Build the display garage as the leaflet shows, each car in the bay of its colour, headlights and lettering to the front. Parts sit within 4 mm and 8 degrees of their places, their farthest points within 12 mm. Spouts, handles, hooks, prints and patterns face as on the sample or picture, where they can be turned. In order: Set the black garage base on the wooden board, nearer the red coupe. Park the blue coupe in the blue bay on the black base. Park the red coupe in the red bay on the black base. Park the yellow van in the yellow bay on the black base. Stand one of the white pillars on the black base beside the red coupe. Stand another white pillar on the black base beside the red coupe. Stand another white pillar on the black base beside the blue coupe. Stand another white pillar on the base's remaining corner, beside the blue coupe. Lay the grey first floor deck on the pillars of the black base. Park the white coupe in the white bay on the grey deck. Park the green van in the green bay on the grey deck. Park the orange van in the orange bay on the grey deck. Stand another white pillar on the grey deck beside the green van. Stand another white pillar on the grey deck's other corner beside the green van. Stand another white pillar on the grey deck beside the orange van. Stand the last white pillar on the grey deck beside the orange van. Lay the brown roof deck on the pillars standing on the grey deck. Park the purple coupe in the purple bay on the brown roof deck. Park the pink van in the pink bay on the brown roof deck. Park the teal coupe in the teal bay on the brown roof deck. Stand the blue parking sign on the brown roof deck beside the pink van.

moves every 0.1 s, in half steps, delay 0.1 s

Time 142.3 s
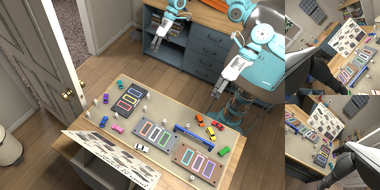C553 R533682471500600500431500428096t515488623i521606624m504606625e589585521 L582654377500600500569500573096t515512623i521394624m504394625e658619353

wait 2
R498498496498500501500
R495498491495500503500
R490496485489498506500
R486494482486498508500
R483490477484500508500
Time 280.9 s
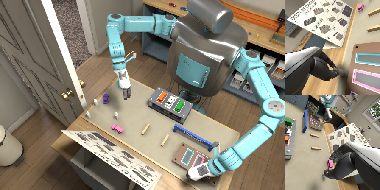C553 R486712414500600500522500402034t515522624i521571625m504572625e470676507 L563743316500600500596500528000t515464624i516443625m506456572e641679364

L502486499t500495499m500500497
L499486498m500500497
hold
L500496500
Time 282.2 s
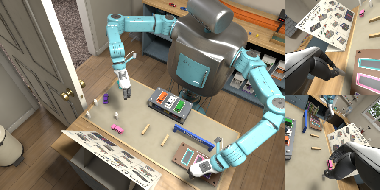C553 R486712413500600500522500402034t515522624i521571625m504572625e470676507 L563731317500600500596500527000t515463624i516443625m506456567e643674364

L501440590501520502500e544464510
L499462612501524502500
L500484623501528502500
L498494628501528502500
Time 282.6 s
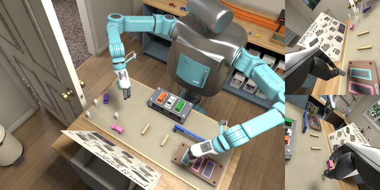C553 R486712414500600500522500402034t515522624i521571625m504572625e470676507 L563718335499600499599501514000t515463624i516443625m506456567e652667367

L498500628503528501500
L498502628503528501500e517492507
L497502626501530502500e510486506
L499500625501530502500
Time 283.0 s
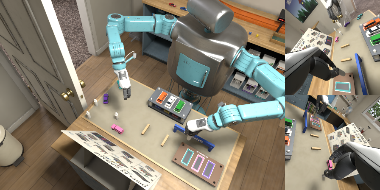C553 R486712413500600500522500402034t515522624i521571625m504572625e470676507 L562718365498600500600502492000t515463624i516443625m506456567e659665369

L499500621503528501500
L499502612503524501500
L499502587503518501500
L499502557501514502500
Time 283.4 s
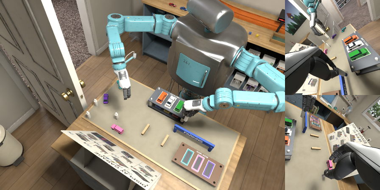C553 R486712414500600500522500402034t515522624i521571625m504572625e470676507 L562718387497600500597503475000t515463624i516443625m506456567e657663369

L500508530
L498514510
L500510500502500499500
Le496494502
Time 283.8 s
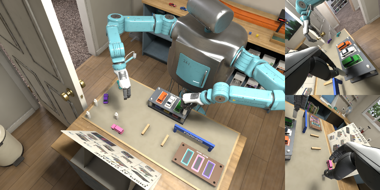C553 R486712414500600500522500402034t515522624i521571625m504572625e470676507 L562719395496600501595504469000t515463624i516443625m506456567e656663368

L500500500
hold
hold
L499510498499500498500
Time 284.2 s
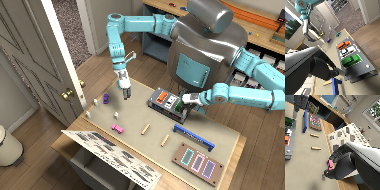C553 R486712414500600500522500402034t515522624i521571625m504572625e470676507 L562720395497600501595504469000t515463624i516443625m506456567e655663368

L497518499499500494500
L498518501
L500512500
L502510499
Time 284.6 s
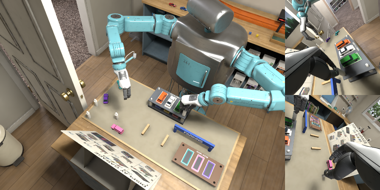C553 R486712414500600500522500402034t515522624i521571625m504572625e470676507 L562722395499600501595501469000t515463624i516443625m506456567e653663368

L500510500
L498514501
L501518502
L500522500
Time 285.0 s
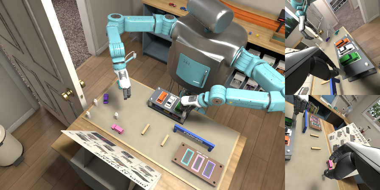C553 R486712414500600500522500402034t515522624i521571625m504572625e470676507 L562724395499600501595501469000t515463624i516444625m506456567e653664368

L500524500
L500524500
L500526500
L502528499
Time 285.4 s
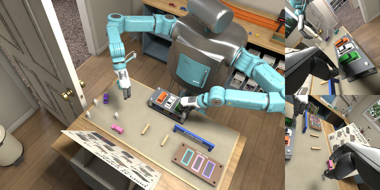C553 R486711414500600500522500402034t515522624i521571625m504572625e470676507 L562726395499600501595502469000t514463624i516444625m506456567e653665367

L502526499
L502516499
L504508500
L504506500
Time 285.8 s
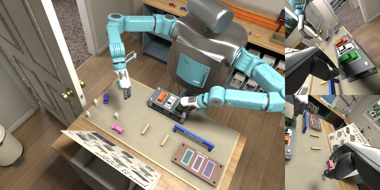C553 R486712414500600500522500402034t515522624i521571625m504572625e470676507 L562726395499600500595501469000t514464624i516445625m506456567e653665367

L502506499
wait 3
Lt500498499i500502499
L502504499t499500500i500501500
Lt500501500i500499500
Lt500502500i500498500
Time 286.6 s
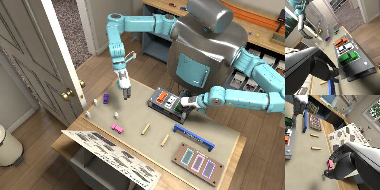C553 R486712414500600500522500402034t515522624i521571625m504572625e470676507 L562726395499600501595501469000t514464624i516444625m506456567e653665367

Lt500503500i499497500
L500504500t500504500i499497500
Lt500507500i499493500m500500502
Lt501507500i499492500m500499503
Lm500499504
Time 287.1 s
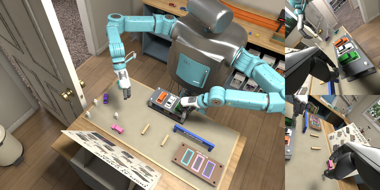C553 R486712414500600500522500402034t515522624i521571625m504572625e470676507 L562726395499600501595501469006t514468624i516440625m506456567e653665367

Ri500501500m500499500 Lt501501501i500498501m500500502
Rt500494501i499508502m500493497 Lm500500502
Rt500482502i497519502m501479482 Lt500499500i500501500m500500502
Rt501474500i496528499m502475465
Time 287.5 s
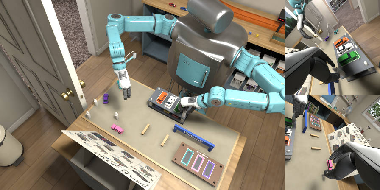C553 R486712414500600500522500402035t515521625i521573626m504570624e470676507 L562727395499600501595501469013t515472625i515434626m507455571e653665367

Rt501474498i496525497m502481458 Li500501500
Rt501482497m501492472 Lm500501501
Rm501498485
Rt500496499i499502499m500500493 Lm500501501
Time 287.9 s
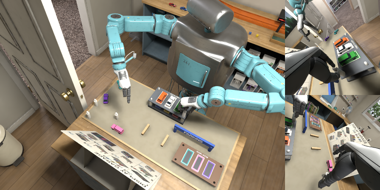C553 R486712414500600500522500402067t515492624i516604624m506543581e470676507 L562727395499600501595501469012t515471624i515435626m507456573e653665367

hold
R496512497t499504501i499497501 L500498500
R491544491500498500500t500510501i500491501 L500490500
R478570480t500513501i500485501 L499474498
